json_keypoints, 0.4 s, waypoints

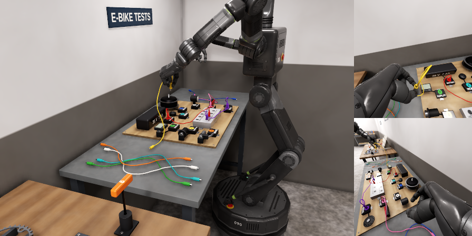R 461 -189 1114, -46 34 -82, 60 80 0, 10, tips 15 29 124, 15 65 126, 7 43 74, -10 40 66, -21 39 59. L 280 555 1122, 15 -41 -90, -93 -36 1, 1, tips 14 -35 124, 16 -57 126, 7 -45 63, -10 -43 56, -22 -42 51. Base. Camera -367 1609 1421, 47 -81 -35, -87 -50 -2
{"right": {"points": [516.3, -229.5, 1211.7, 451.8, -200.7, 1113.6, 469.8, -176.5, 1113.5], "thumb": [15.3, 29.0, 124.3], "index": [15.4, 64.8, 125.6], "middle": [6.6, 43.4, 73.8], "ring": [-9.5, 40.2, 65.9], "little": [-21.0, 39.3, 59.4]}, "left": {"points": [261.9, 604.5, 1229.5, 270.6, 551.6, 1121.7, 289.8, 559.0, 1121.6], "thumb": [13.6, -35.3, 123.9], "index": [15.9, -56.5, 125.7], "middle": [6.8, -45.3, 62.7], "ring": [-10.0, -43.2, 55.8], "little": [-21.9, -42.0, 50.7]}, "base": [0.0, 0.0, 0.000]}

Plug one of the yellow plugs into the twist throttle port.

{"right": {"points": [514.7, -228.7, 1212.7, 450.4, -199.9, 1114.4, 468.4, -175.7, 1114.3], "thumb": [15.5, 29.7, 124.3], "index": [14.9, 65.2, 125.7], "middle": [6.6, 43.3, 73.3], "ring": [-9.6, 40.2, 66.0], "little": [-20.7, 39.3, 59.0]}, "left": {"points": [252.3, 535.6, 1124.6, 254.4, 473.3, 1021.5, 274.0, 477.2, 1021.5], "thumb": [16.8, -48.3, 119.9], "index": [18.7, -41.5, 119.8], "middle": [6.8, -45.3, 62.1], "ring": [-10.4, -42.6, 55.7], "little": [-22.2, -41.9, 51.2]}, "base": [0.0, -0.1, 0.000]}
